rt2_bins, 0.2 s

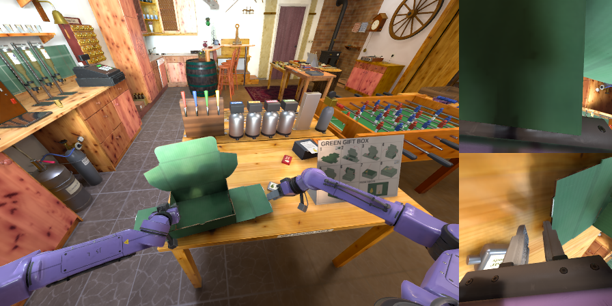R 515 -294 37, 29 51 -81, -18 86 47, 26. L 536 149 54, 78 -5 -62, -3 99 -12, 6. Base. Camera 134 -17 639, 77 -15 -63, -19 -98 0

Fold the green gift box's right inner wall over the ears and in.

0 128 131 122 128 128 128 254 128 128 128 128 128 128 254 128 128 128
